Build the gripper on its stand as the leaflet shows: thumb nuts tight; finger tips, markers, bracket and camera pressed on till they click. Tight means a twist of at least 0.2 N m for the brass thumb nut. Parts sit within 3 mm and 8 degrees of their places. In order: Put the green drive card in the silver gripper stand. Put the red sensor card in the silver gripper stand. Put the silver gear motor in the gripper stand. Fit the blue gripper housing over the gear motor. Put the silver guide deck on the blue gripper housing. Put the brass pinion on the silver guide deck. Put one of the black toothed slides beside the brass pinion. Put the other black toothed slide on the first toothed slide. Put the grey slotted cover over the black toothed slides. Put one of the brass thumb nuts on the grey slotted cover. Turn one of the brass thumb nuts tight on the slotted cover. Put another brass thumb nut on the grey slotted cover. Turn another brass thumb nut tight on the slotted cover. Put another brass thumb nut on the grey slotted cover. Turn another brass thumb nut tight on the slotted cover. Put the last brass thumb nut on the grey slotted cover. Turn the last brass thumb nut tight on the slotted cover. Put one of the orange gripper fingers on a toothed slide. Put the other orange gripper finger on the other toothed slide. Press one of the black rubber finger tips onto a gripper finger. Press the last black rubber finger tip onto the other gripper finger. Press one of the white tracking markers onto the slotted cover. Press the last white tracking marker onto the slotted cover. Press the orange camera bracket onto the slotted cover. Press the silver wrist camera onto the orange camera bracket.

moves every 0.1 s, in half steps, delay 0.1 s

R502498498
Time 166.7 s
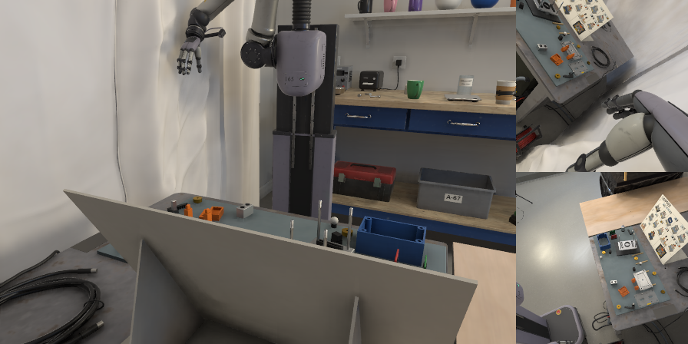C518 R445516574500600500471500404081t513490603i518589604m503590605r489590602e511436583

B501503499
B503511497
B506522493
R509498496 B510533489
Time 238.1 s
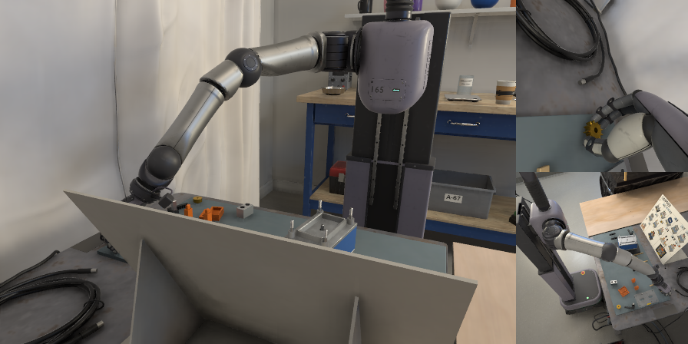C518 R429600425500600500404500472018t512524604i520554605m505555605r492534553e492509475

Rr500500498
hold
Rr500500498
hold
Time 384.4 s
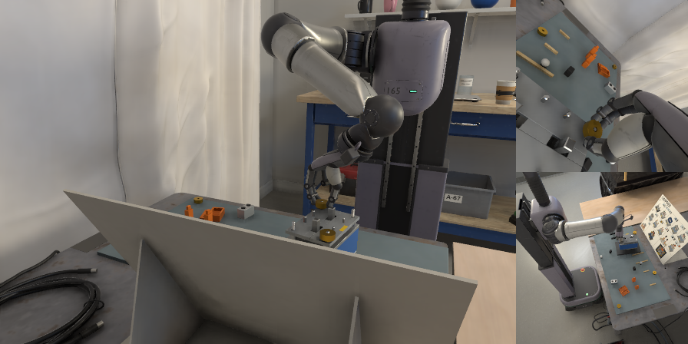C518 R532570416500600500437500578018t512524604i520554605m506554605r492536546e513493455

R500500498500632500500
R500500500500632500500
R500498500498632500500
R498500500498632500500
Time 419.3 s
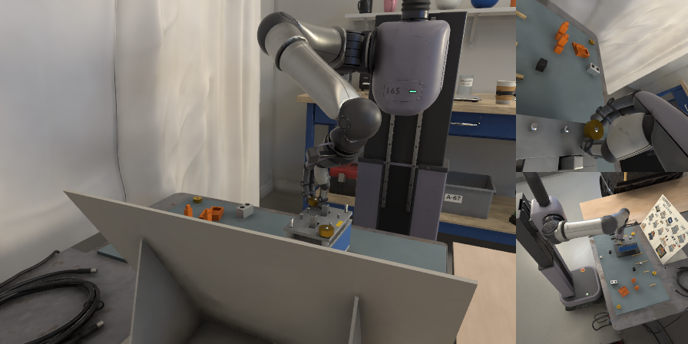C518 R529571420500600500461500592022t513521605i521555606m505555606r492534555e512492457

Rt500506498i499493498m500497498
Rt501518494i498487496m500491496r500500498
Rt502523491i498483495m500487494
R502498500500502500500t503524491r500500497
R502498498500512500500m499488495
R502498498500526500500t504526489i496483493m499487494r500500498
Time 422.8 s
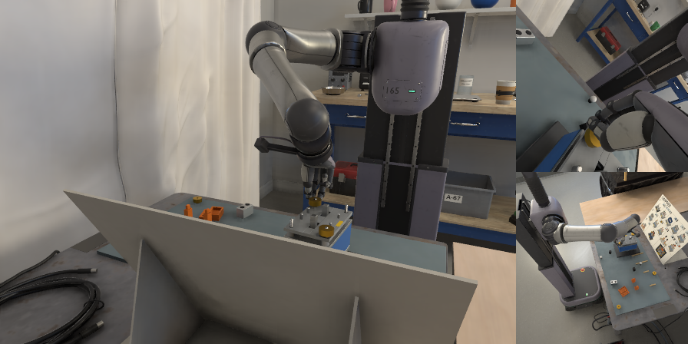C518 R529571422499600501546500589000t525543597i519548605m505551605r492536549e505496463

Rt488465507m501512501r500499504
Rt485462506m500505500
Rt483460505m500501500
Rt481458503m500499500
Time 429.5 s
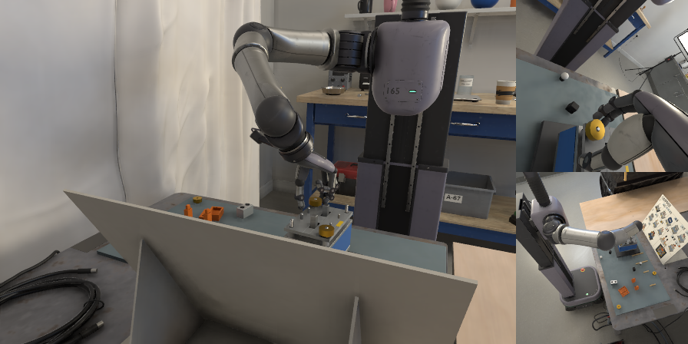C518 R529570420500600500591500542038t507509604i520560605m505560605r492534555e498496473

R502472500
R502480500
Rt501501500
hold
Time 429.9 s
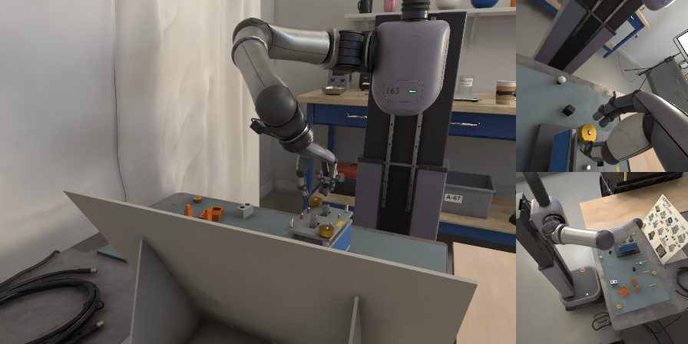C518 R529566421500600500591500542029t512518605i520560605m505560605r492534555e497493475

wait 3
R504498499
R505498497
hold
hold
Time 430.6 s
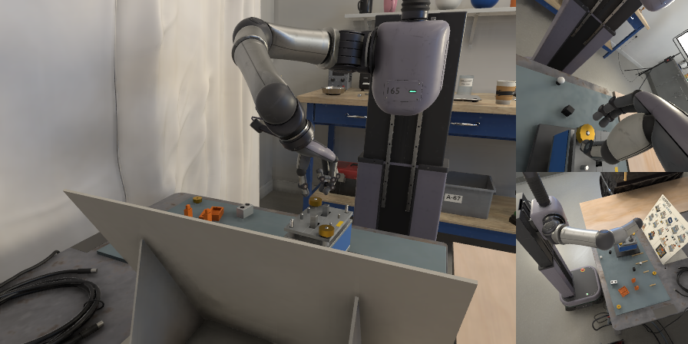C518 R529565420500600500591500542029t513519605i520560605m505560605r492534555e497493474

hold
R499486504500496500500t500497500i500503500m500503500
R494476511500492500500
R473484531500474500500
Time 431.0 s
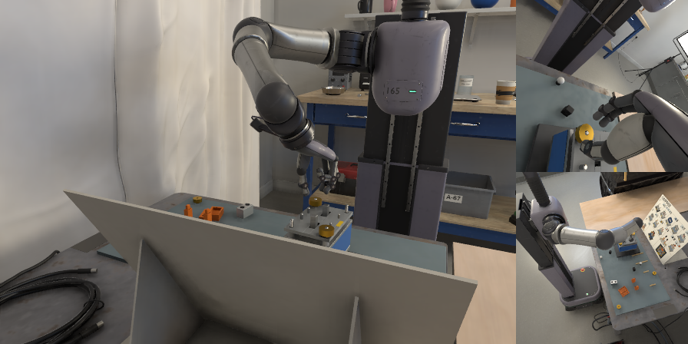C518 R529564421500600500590500543031t513518605i520561605m505561605r492534555e498493474

R450502553500456502500
R428520573500438502500
R418530583500430500500e479516541
R414536591502424500500e481512541
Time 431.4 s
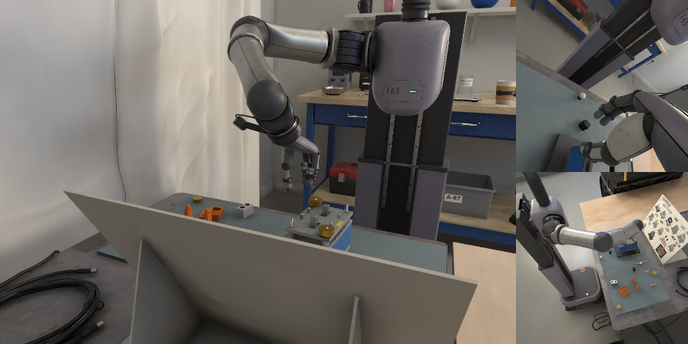C518 R519565430499600499575501566035t512516605i520563605m505563605r492534555e496492478

R412538592502422500500e483508545
R412538592502422502500e482508549
R412538592502422500500
R412538592502422500500
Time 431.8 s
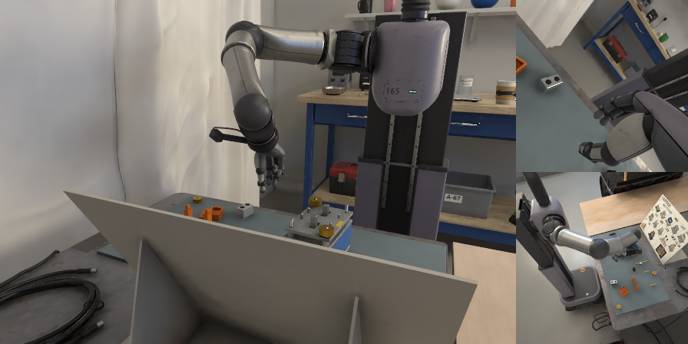C518 R504572446500600499538501593035t512516605i520563605m505563605r492534555e492494487

R410540592502422500500
R410538590500422502500
R412538590500422502500
R412538592500422502500
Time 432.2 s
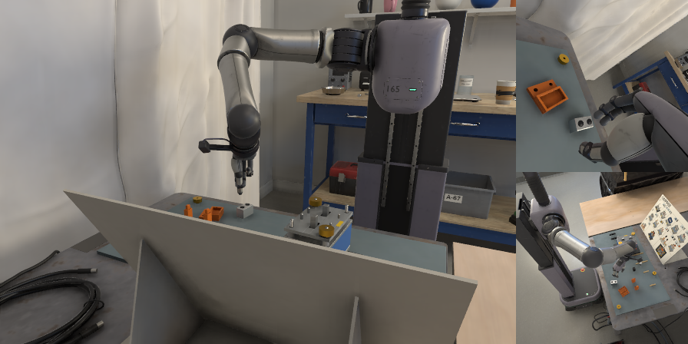C518 R488579462500600499491501600035t512516605i520563605m505563605r492534555e489495498

R412538592502422502500
R412538592500422502500e510532619
R412538590500422500500
R419536586500426500500
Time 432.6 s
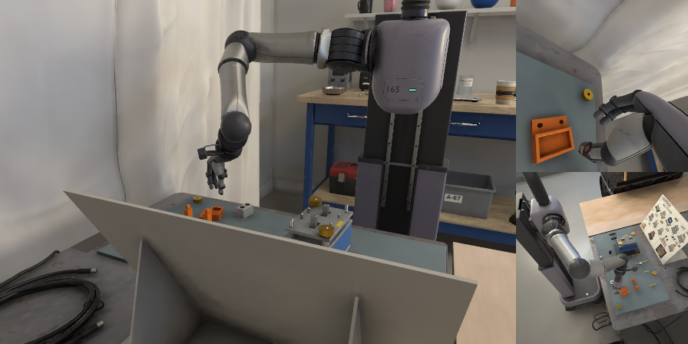C518 R472586478500600499447501585035t512516605i520563605m505563605r492534555e489498516

R427532577502434502500
R443526560502448502500
R459518543500462502500
R477510524500478502500
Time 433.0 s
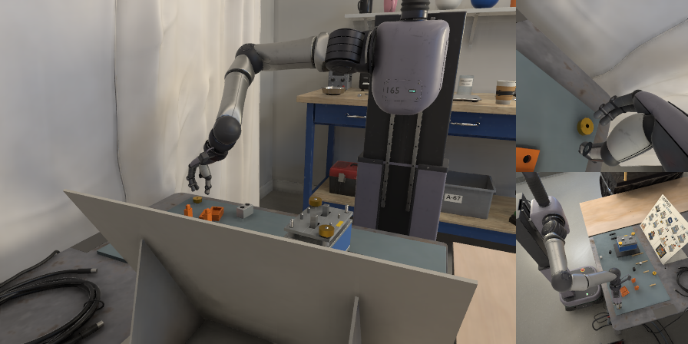C518 R459591491501600500420500560035t512516605i520563605m505563605r492534555e495506536

hold
R497500504
hold
hold
hold
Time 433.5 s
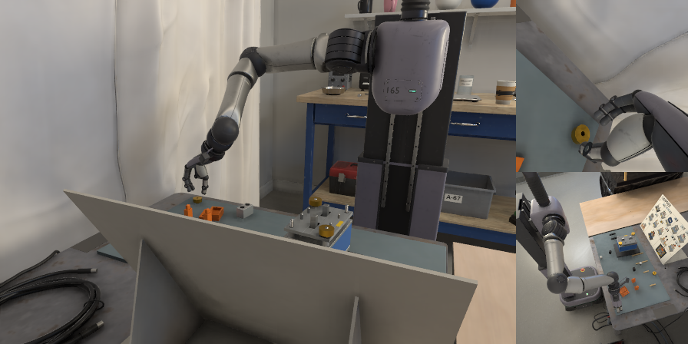C518 R457592493500600500416500554035t512516605i520563605m505563605r492534555e497508541

hold
hold
R501498496
hold
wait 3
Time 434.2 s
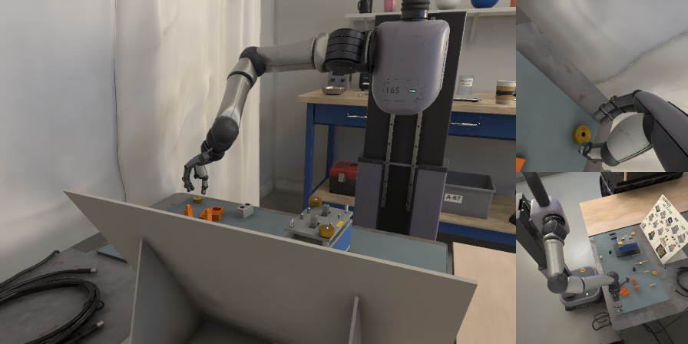C518 R457592493500600500416500554035t512516605i520563605m505563605r492534555e497508541

R502512500
R502526500
R502536500
R500532498
R500522500
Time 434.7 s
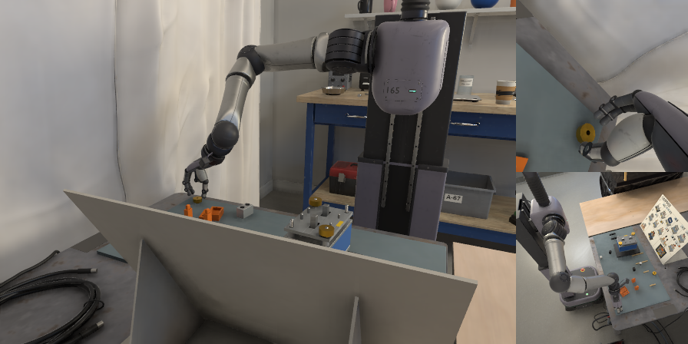C518 R457596493500600500416500554035t512516605i520563605m505563605r492534555e495506537

hold
R502502500
Rt500505500i500496500m500497500
Rt500506500i500495500m500496500
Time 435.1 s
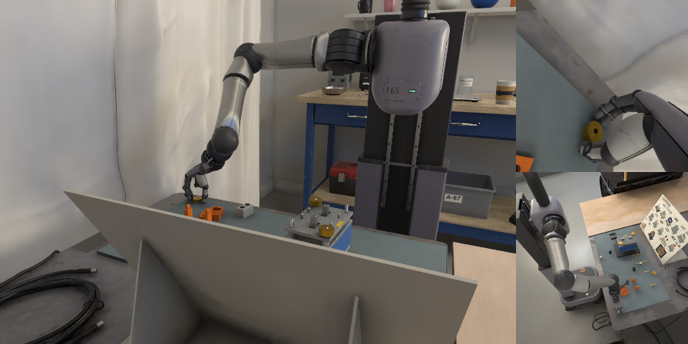C518 R457599493500600500416500554035t512516605i520563605m505563605r492534555e494505534

Rt500506500m500496500
Rt500505500i500495500m500496500
Rt500505500i500495500m500496500
Ri500495500m500496500
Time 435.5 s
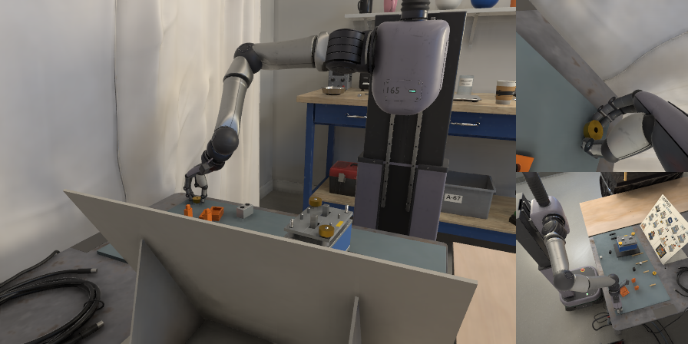C518 R457599493500600500416500554024t513522605i520558605m505559605r492534555e494505534

Rt500499500i500499500m500496501
Rm500496500
Rt500503499i500498499m501500500
R502498498t501511498i500495499m500499499
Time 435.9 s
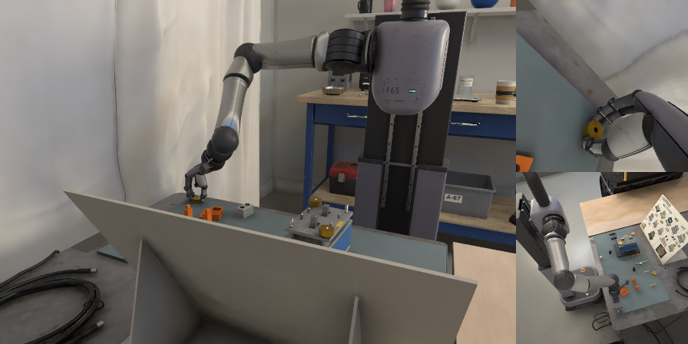C518 R457599493500600500416500554021t512521605i520556606m505555606r492534555e494505534

Rt501516496i499493498m500497498r500500497
Ri499493498m500495498
Ri499491498m500494498
Rr500500498
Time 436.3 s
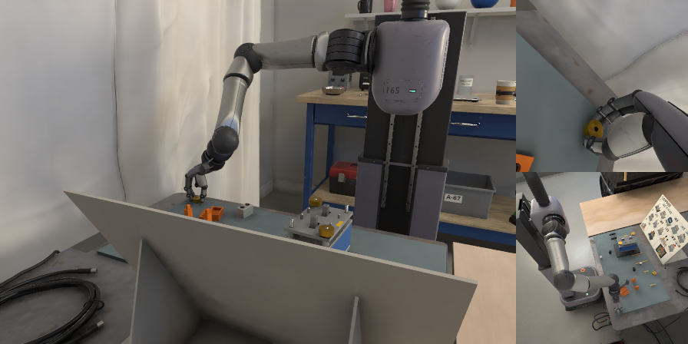C518 R457599493500600500416500554018t512525604i520556606m505555605r492534553e494505534

Rr500500498
Rt502514496r500500498
Rt503514496i498491497r500500498
Rr500500498
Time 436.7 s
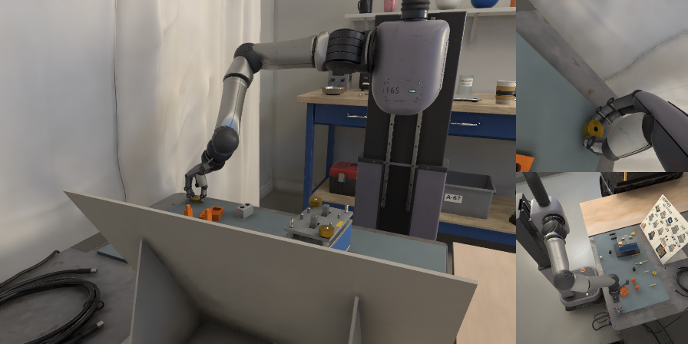C518 R457599493500600500416500554018t512524605i521555606m505555605r492534551e494505534

Rt503515495m500494497r500501498
Rr500501498
Rt502516495i498490497
Rr500501499
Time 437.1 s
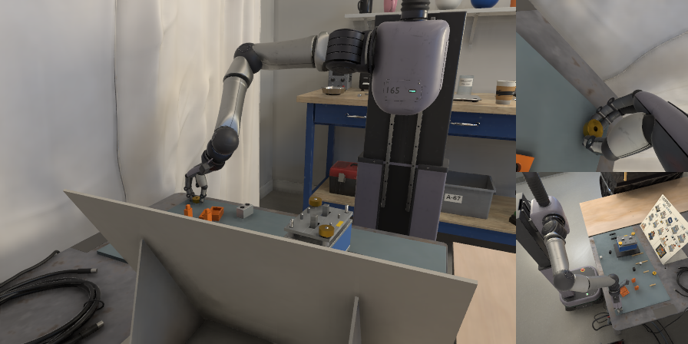C518 R457599493500600500416500554018t513524604i520555606m506554604r492535548e494505534

hold
Rt502517495m499494498r500501499
Re496494497
Ri499489497e502502502
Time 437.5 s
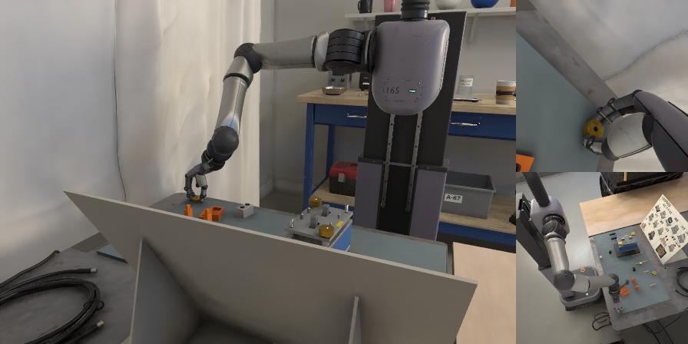C518 R457599493500600500416500554018t513524604i520555606m505554604r492536547e494505534

Re501502504
Re501504504
Re500500500
Re500498498
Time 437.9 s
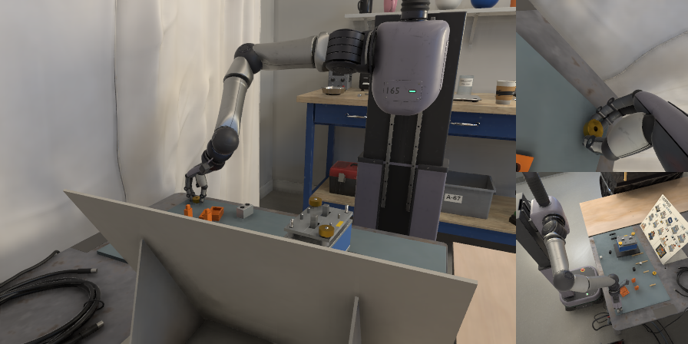C518 R457599493500600500416500554017t513525605i520555606m505554605r492536547e494505534

Re500498500
Re500498500
Re500500500
R502492498500498500500
R505478497500494500500
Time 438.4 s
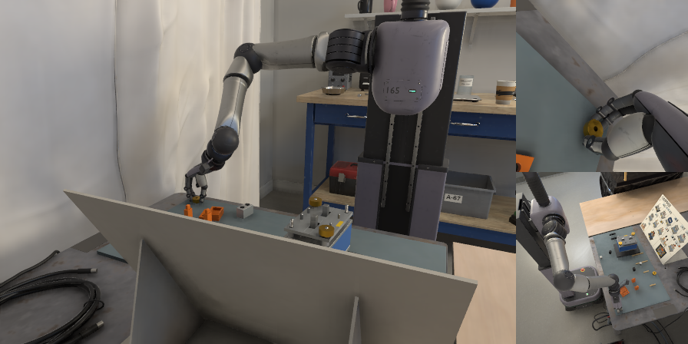C518 R457599493500600500416500554017t513525605i520555606m505554605r492536547e494505534

R515464487500478500500
R537458467500448500500
R556456448500416502500
R571458435500396502500
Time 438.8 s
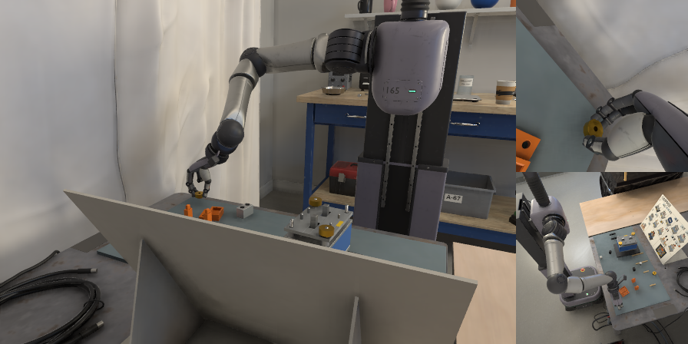C518 R461593489500600500407500537017t513525605i520555606m505554605r492536547e498508541

R576460430500386502500
R580462427500384500500
R580464427500382500500
R581464425500382500500
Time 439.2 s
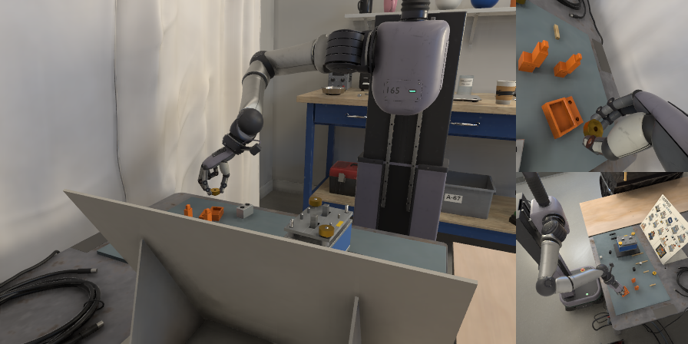C518 R474587477500600500405500470017t513525605i520555606m505554605r492536547e505511552

R581464425498380500500
R581464425498380500500
R581464425498382500500
R581464423498382498500
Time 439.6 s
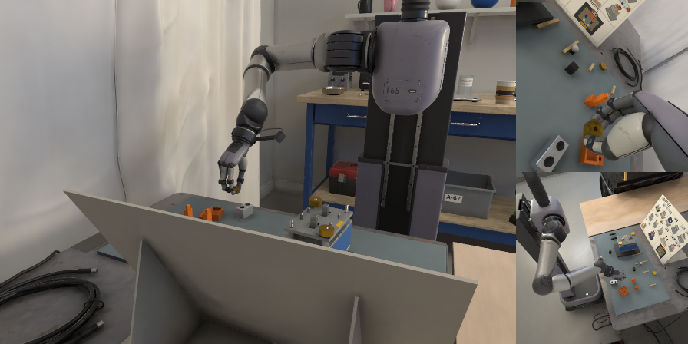C518 R488580464499600500449500414017t513525604i520555606m505554605r492536547e506507553

R581464423498382498500
R584464421498382498500
R590466418501374496500
R602472409501356494500
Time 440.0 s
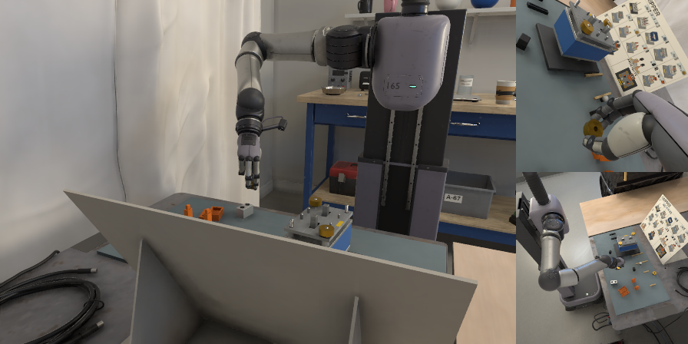C518 R497573454496600500501500400017t513525604i520555606m505554605r492536547e499497545

R620478392504328489500
R638478373511300484500e436494275
R650472357522278480500
R652472347543264478500e499818255
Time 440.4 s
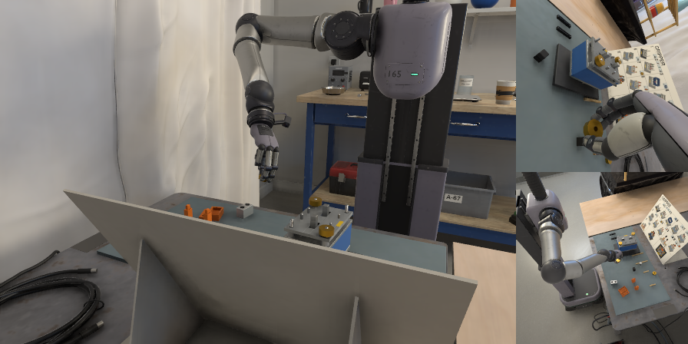C518 R506567448481597484536492407017t513525605i520555606m505554605r492536547e496485537

R656466346573252484500i498488496e468706197
R657484379609234524500e479564116
R633522417626228591500e544378027
R606532422610230641500e585310003
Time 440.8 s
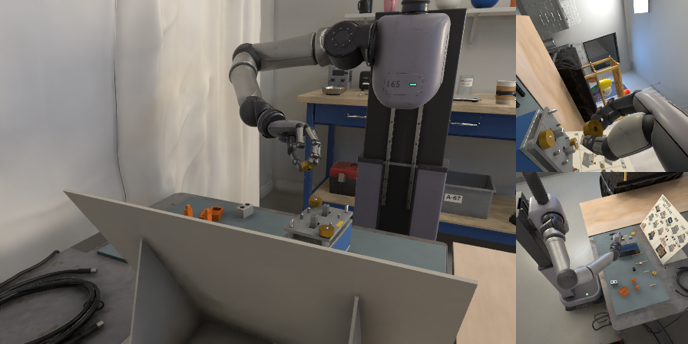C518 R528553424526573437569440459017t513524605i520555606m505554604r492536547e493506531

R569524422582236668500e624268013
R510514433555256679500e652242066
R446510444534294674500
R397504452519352649500
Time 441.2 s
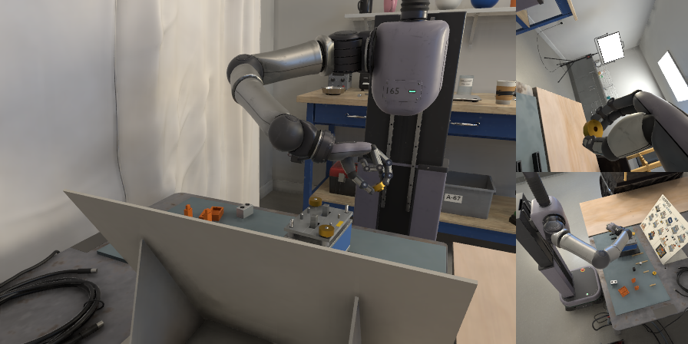C518 R559563417549585480585458531017t512524605i520555606m505554604r492536547e493513488

R396492460
R445490481
hold
hold
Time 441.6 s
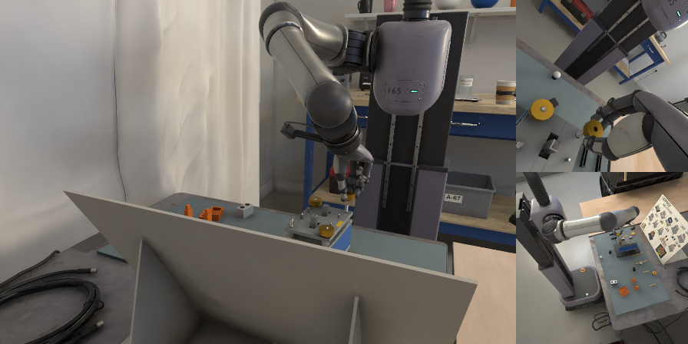C518 R543564412500600500571500571017t512524605i520555606m505554604r492536547e512488457

hold
hold
R506498501
hold
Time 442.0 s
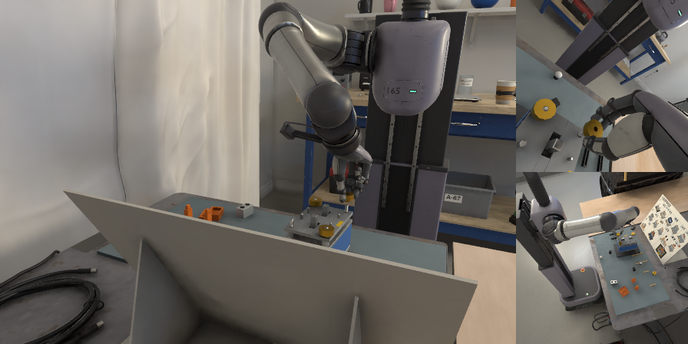C518 R543564412500600500571500571017t512524605i520555606m505554604r492536547e512487457

R505498503
R505498503
hold
hold
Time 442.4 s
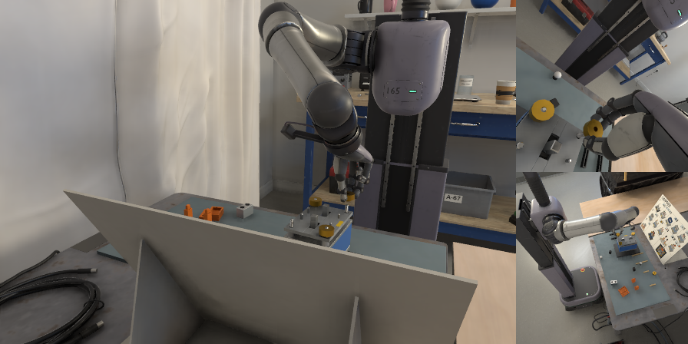C518 R543564413500600500571500571017t512524605i520555606m505554604r492536547e512487457

hold
R500502500
R498508498
R498514498
R500518498
R502520500
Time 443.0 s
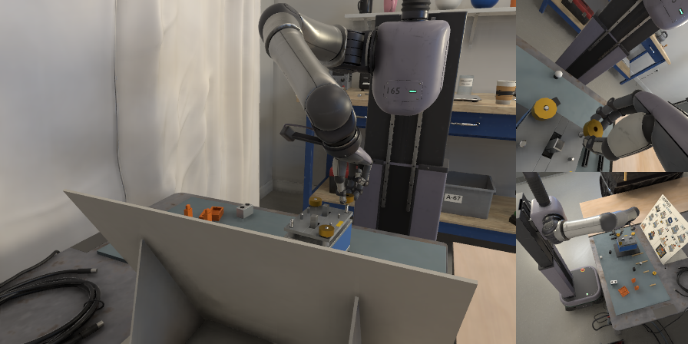C518 R543566412500600500571500571017t512524605i520555606m505554604r492536547e512488457

R502518500
R502512500
hold
hold
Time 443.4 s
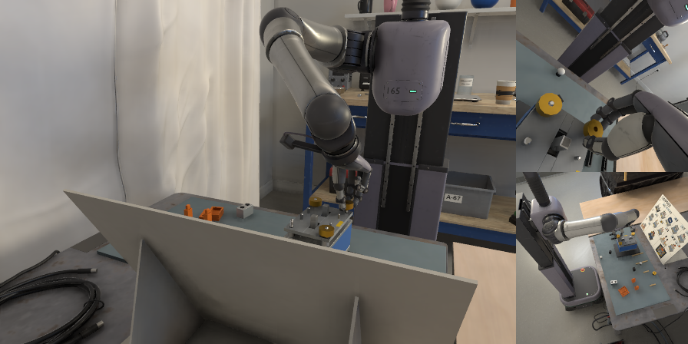C518 R543569412500600500571500571017t512524605i520555606m505554605r492536547e513490456

hold
R500498502
R500498502500502502500
R500498502500522502500
R500496502502546502500
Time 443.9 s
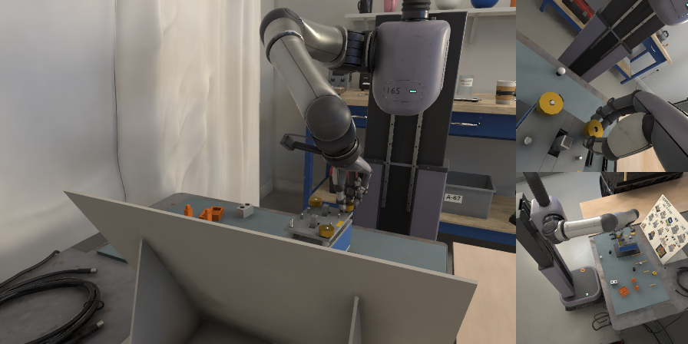C518 R543569412500600500571500570017t512524605i520555606m505554605r492536547e513490456

R500496502500580500500
R500498502500608500500t505517494i498488496
R500496502498624500500
R502496502498632500500
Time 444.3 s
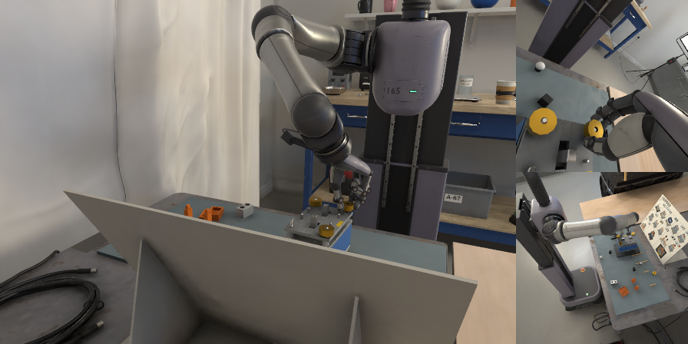C518 R543569412499600500593501537017t511525604i520554605m505554605r492536547e507488462

R502496502498632500500
R502496502498632498500
R504496503498632498500
R505496503498634498500
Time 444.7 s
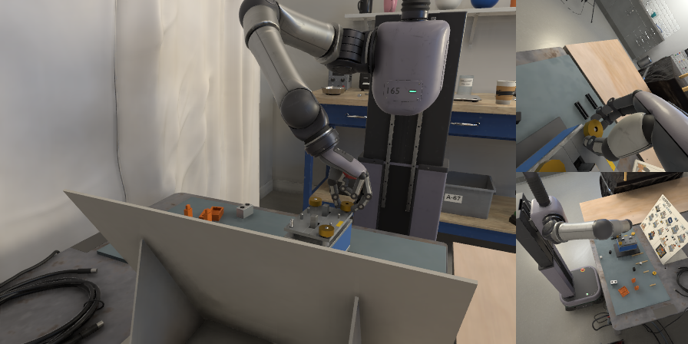C518 R543569412499600500592501460017t512525604i520555605m505554605r492536547e501480473

R506496501498634498500
R504496501500634500500m501496498
R502496502500632502500e631428431
R502496502499632504500
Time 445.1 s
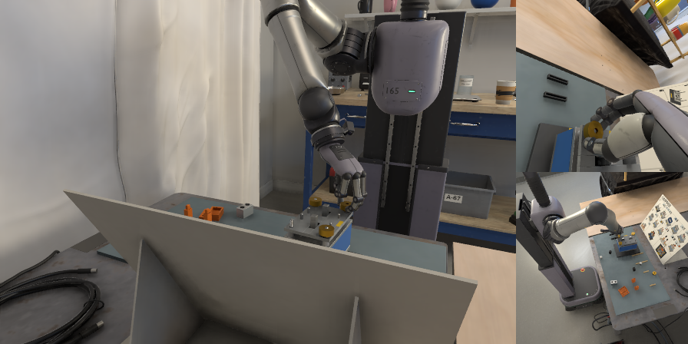C518 R543570412501600501535500406018t511523604i520553605m505553604r492536547e513464469

R502496502499632504500t507519495m500496499
R502496502499634504500e648478445
R502496500497634504500e619496457
R502496500498634502500e578512467
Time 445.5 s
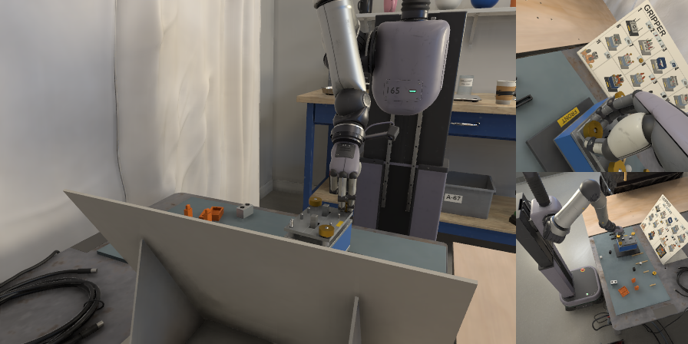C518 R543570412500600501458501409018t511523605i520553605m506554605r492536547e538456457

R504496499498632502500
R504496499500632500500
R504498499500632500500
R504498499500632500500
